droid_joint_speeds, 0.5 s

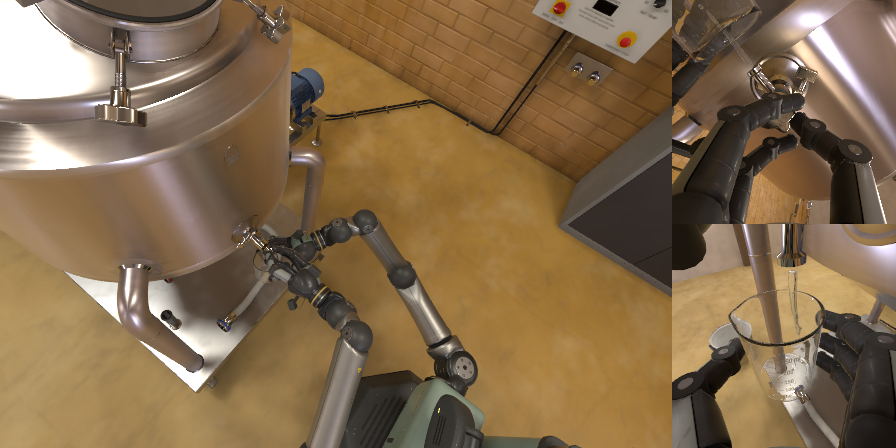R joints 98 26 -35 59 -75 8 158, 722 -69 556, 46 85 -24, 88 -48 -1, 66, tips 0 -45 145, 23 38 147, 0 39 147, -23 37 147. L joints 136 5 -86 71 -67 -39 17, 692 -59 678, 100 -7 1, 5 79 62, 24, tips 0 15 144, 23 8 139, 0 -27 147, -23 9 140. Torso joints 84. Camera 427 226 1527, 20 -47 -86, -80 -58 14

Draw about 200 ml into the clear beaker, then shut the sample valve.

[0.00, 0.01, 0.01, 0.01, 0.00, 0.00, 0.00, 0.59, 0.000, 0.000, 0.000, 0.000, 0.000, 0.000, 0.000, 0.000, 0.000, 0.000, 0.000, 0.000, -0.32, -0.03, 0.53, -0.04, -0.13, -0.42, 1.64, 0.92, 0.000, 0.000, 0.000, 0.000, 0.000, 0.000, 0.000, 0.000, 0.000, 0.000, 0.000, 0.000, 0.000]
